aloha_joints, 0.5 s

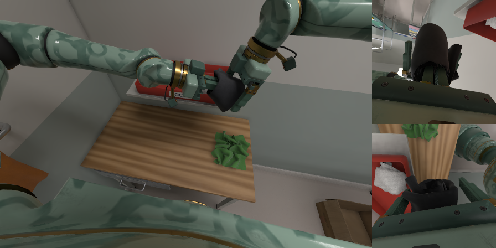R joints 109 26 -105 93 -87 84 111, 442 -54 1254, -9 27 -96, -96 -27 2, 110. L joints 99 40 -111 115 -99 1 -174, 439 -26 1283, 26 -92 -31, 96 27 1, 6. Torso joints 526. Base. Head 11 54. Camera 92 14 1554, 57 12 -81, 20 -98 0
[1.728, 0.701, -1.938, 2.015, -1.725, 0.018, -3.028, 0.06, 1.894, 0.456, -1.839, 1.627, -1.514, 1.460, 1.940, 1.00, 0.526, 0.000, 0.000, 0.000, 0.199, 0.949]

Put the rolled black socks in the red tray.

[1.729, 0.701, -1.939, 2.014, -1.724, 0.017, -3.028, 0.08, 1.883, 0.460, -1.841, 1.653, -1.538, 1.421, 1.977, 1.00, 0.526, 0.000, 0.000, 0.000, 0.199, 0.948]
